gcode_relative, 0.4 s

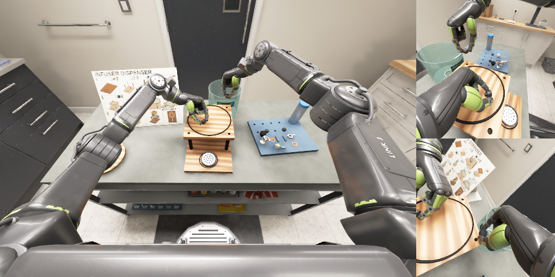R 666 -90 220, -11 12 -99, 72 70 0, 8, tips 17 29 124, 15 60 126, 6 45 63, -10 43 56, -22 41 51. L 532 22 183, -52 -41 -75, -62 78 1, 9, tips 15 -30 124, 16 -62 126, 7 -44 67, -10 -42 60, -21 -41 54. Base. Head 0 52. Camera 101 0 602, 62 0 -79, 0 -100 0

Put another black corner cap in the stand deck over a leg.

T1 G91 G1 X1.8 Y-3.5 Z-41.2 A-0.5 B-0.7 C0.0 S0.0
T1 M100 (thumb) -1.1 -1.2 0.1
T2 G91 G1 X2.6 Y-3.1 Z-22.5 A0.0 B-0.3 C-0.1 S0.0
